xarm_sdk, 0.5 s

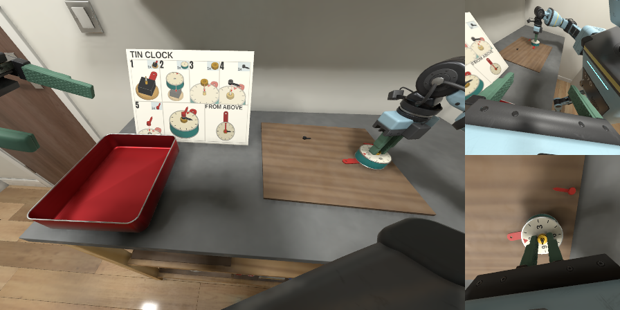R 407 -551 918, 1 0 -100, -21 -98 0, 19. L 452 135 1142, -17 -90 -41, -98 19 -2, 110. Base. Camera 213 -24 1241, 67 -21 -71, -30 -95 0
right.set_servo_cartesian([407.5, -550.9, 918.5, 179.9, -0.5, -12.1])
right.set_gripper_position(146)
left.set_servo_cartesian([452.0, 135.1, 1141.7, -177.6, -65.9, -103.3])
left.set_gripper_position(850)
base.move(0.0, 0.0, 0.0)

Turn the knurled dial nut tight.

right.set_servo_cartesian([407.4, -550.9, 914.6, 180.4, -0.3, -71.6])
right.set_gripper_position(0)
left.set_servo_cartesian([452.3, 134.6, 1141.6, -177.6, -65.9, -103.3])
